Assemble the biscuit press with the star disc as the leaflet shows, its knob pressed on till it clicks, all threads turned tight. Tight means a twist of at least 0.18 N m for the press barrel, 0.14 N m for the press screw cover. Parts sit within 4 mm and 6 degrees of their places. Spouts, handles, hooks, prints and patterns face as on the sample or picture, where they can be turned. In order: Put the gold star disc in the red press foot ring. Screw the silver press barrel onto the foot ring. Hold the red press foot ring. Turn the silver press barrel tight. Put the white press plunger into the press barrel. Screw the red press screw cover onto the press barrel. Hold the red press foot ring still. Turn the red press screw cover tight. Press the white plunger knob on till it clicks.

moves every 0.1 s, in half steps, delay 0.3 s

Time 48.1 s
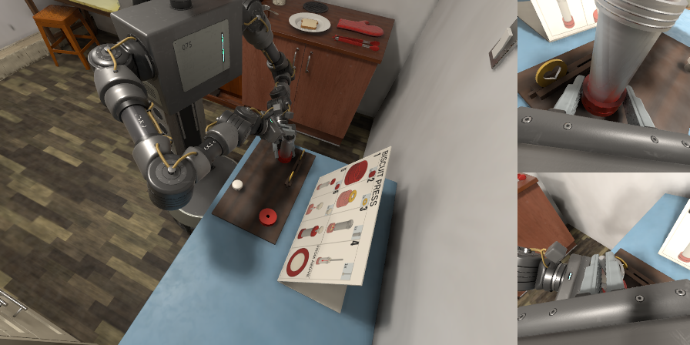C554 R538661409580549536541500409009e457621324 L536694405514541410401500485056e540681531

hold
hold
hold
hold
R492494498
R479486493
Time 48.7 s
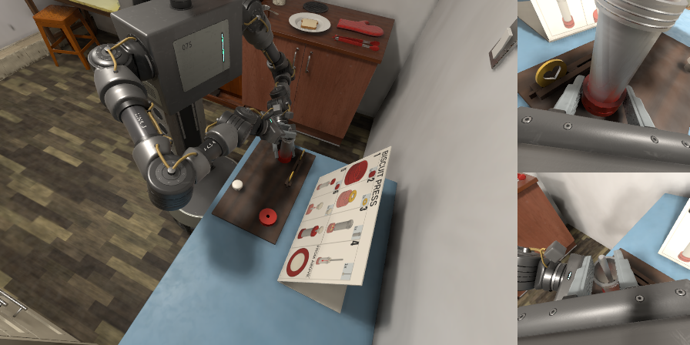C554 R538661409580549536541500409031e457621324 L536694405514541410401500485056e540681531

R469484478499500504500
R466494462495500511500
R471510445491500520540
R476526432487498528540
R481538421485500533540e485432488
R481542415485500535535e487436493 Le500500500
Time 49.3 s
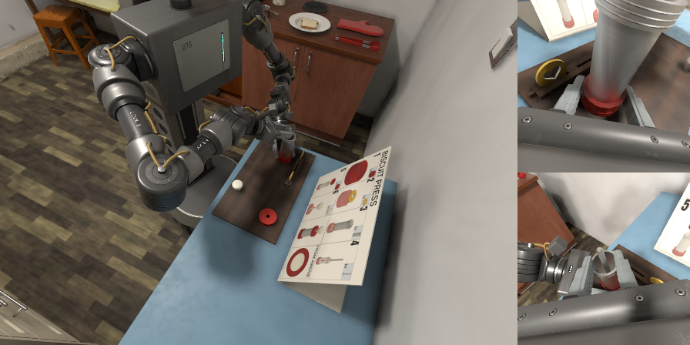C554 R533659406578552535541500409031e453616321 L536694405514541410401500485056e540681531

R481542413484500537500
R481542415484500537500
R483538415484500537500
R481540415484500537500
R481538415482500537500
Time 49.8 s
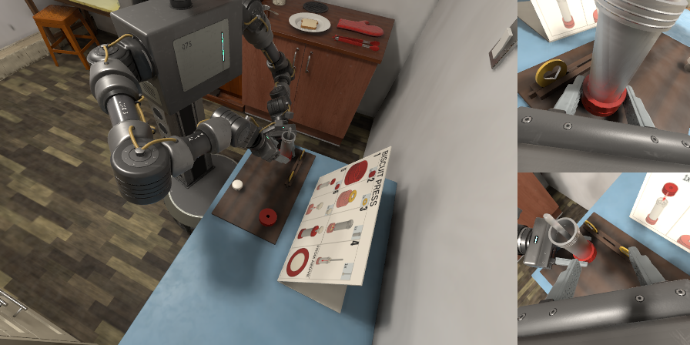C554 R528668387561574528541500409078e449601318 L536694405514541410401500485056e540681531

R479538414482500537500
R479536414483500535500
R479538414484500537500
R479536414484500537500e543480527
R480536416483500535500e548488531
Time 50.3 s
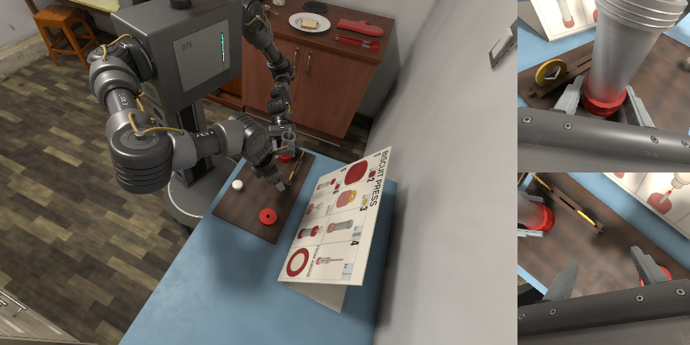C554 R523677366535592516541500409078e452594320 L536694405514541410401500485056e540681531

R482530425484500531500
R485522445488500524500
R490512465492500515500
R496506484
hold
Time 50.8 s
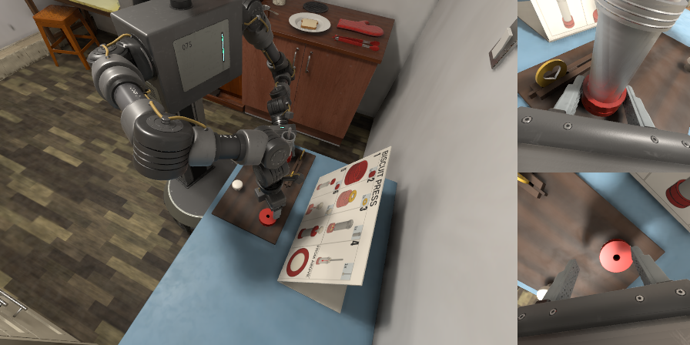C554 R518686345506600504541501409078e461591326 L536694405514541410401500485056e540681531

hold
hold
R501516502
R501532502
R501544502
R501542502
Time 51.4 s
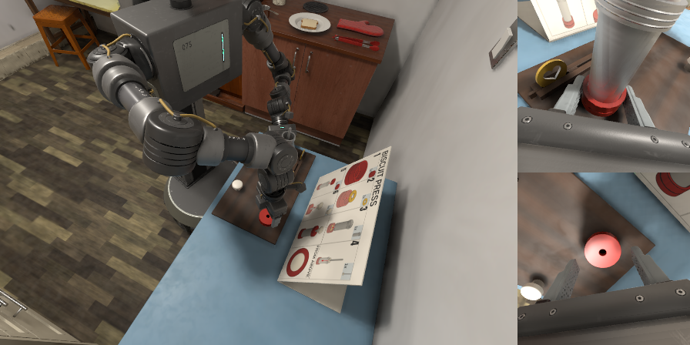C554 R517688340500600500541500409078e464591328 L536694405514541410401500485056e540681531

R500528500
hold
R500500500
R500500502500500500460
R500500500500500500460
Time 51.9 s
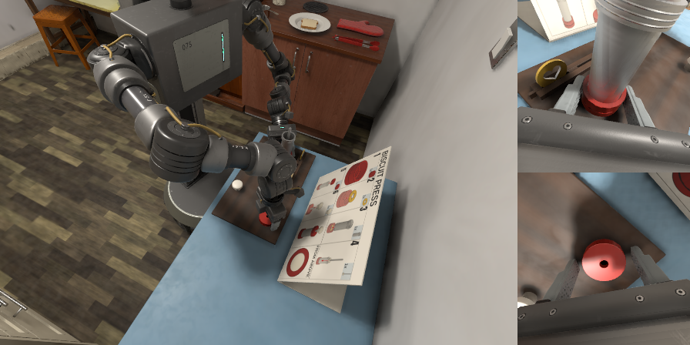C554 R517696341500600500541500409078e465597328 L536694405514541410401500485056e540681531

R500500500500500500460
R500498500500500500460
R500498500500500500460
R500498500500500500490
R500498500500500500490
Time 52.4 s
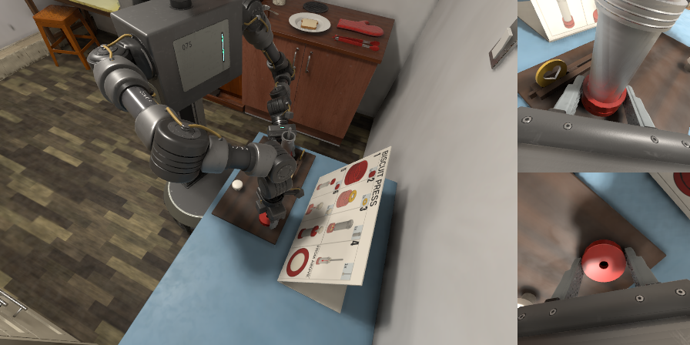C554 R518697341500600500541500409059e465598328 L536694405514541410401500485056e540681531

R500482502500500500490
R502462509500496500500
R509438531500484500500
R517424556500470500500
R521414571500462500500
R522410576500460502500
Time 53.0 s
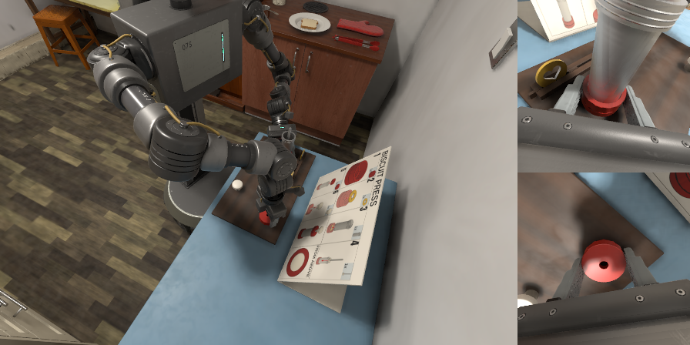C554 R518693341500600500542500409059e465595328 L536694405514541410401500485056e540681531

R522410576500460502500
R521410578500458502500
R523414580502458500500
R524420585502458500500e525438556
R525436589502460500500e529446563
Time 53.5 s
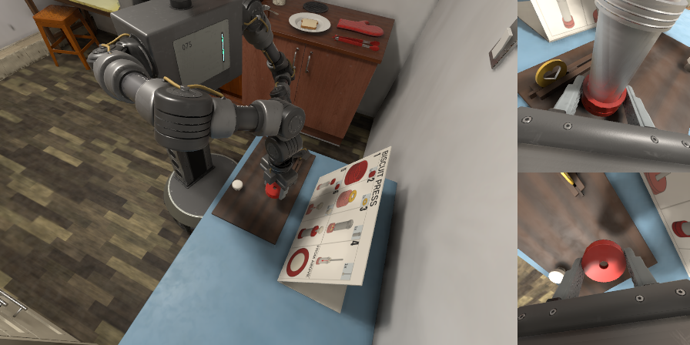C554 R522673357500600500567500426059e470580336 L536694405514541410401500485056e540681531

R528450594500460500500
R530466603500458500500
R532480607500458500500
R531492611500460500500
R530496607500462500500
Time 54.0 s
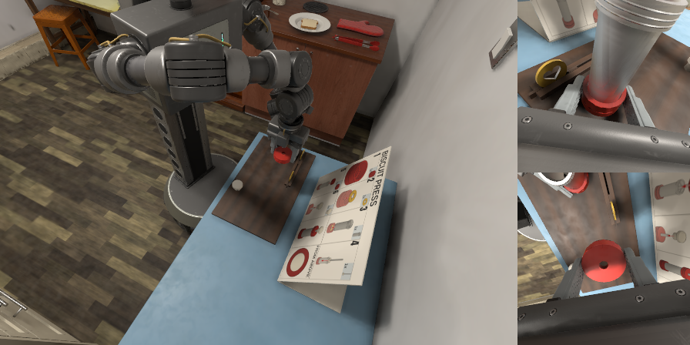C554 R528655379500600500589500453059e476566350 L536694405514541410401500485056e540681531

R525500589500468500500
R519500565502478500500
R510500532502490499500
R503500511
hold
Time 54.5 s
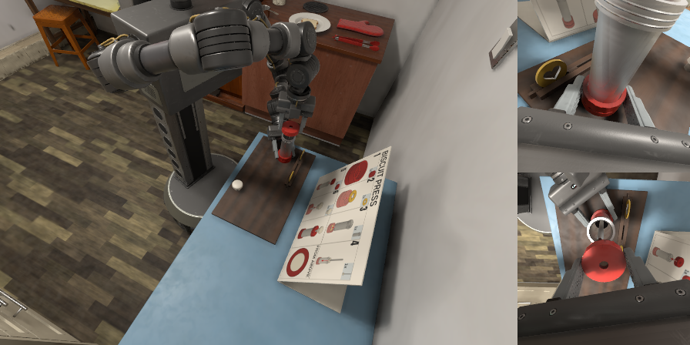C554 R535652404499600499599501485059e487564370 L536694405514541410401500485056e540681531

R499500498500500500500
hold
R500504500
R498514500
R496528501
R496540499
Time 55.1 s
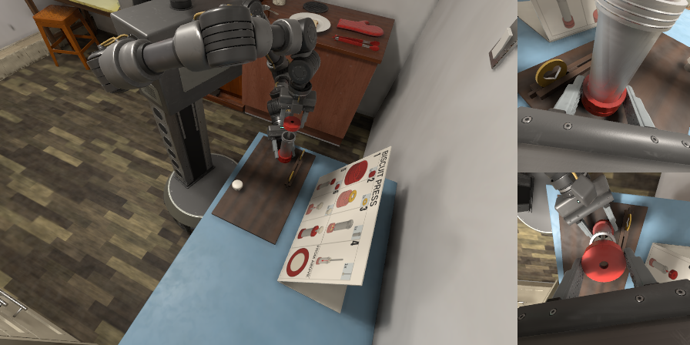C554 R536653408500600500599500490059e488564373 L536694405514541410401500485056e540681531

R498546500
R500546500
R500538502
R500524500
R500514500
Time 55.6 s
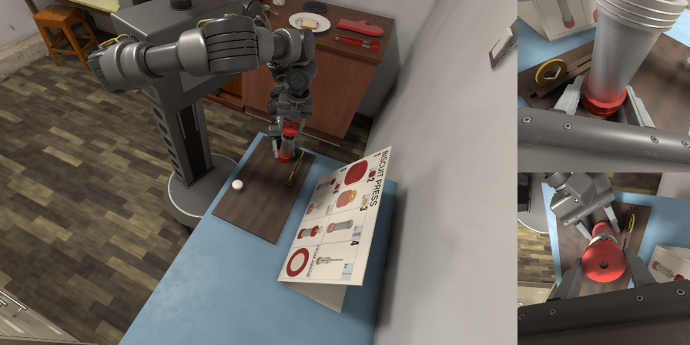C554 R536660408500600500599500490059e490569372 L536694405514541410401500485056e540681531

R500510500
R500508500
hold
hold
R500500500500546500500
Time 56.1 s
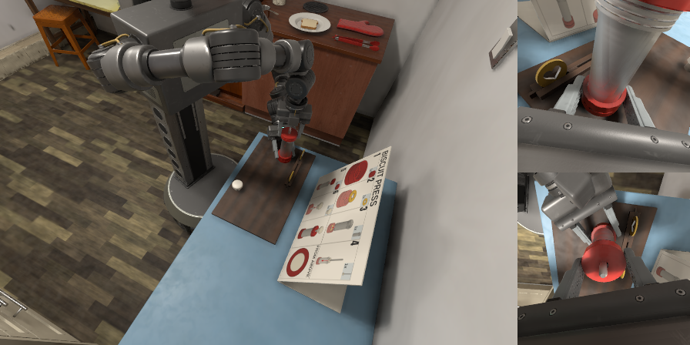C554 R536666409500600500599500490059e491573372 L536694405514541410401500485056e540681531

R500502500500592500500
R500502500500620500500
R500502500500622500500e503512497
R500502500500622500500
R498502500500622500500e501498502
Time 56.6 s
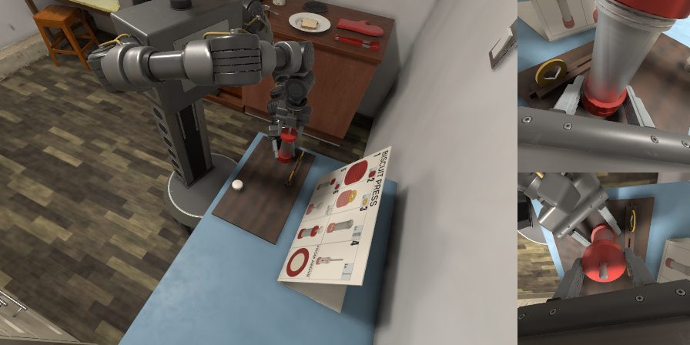C554 R536666409500600500593500462059e492575371 L536694405514541410401500485056e540681532

R500502500500622502500e501500502
R500502500500622502500e499494504
R500502502500622500500e500502500
R498502501500622500500e500500500
R500502502500622500500e502508499
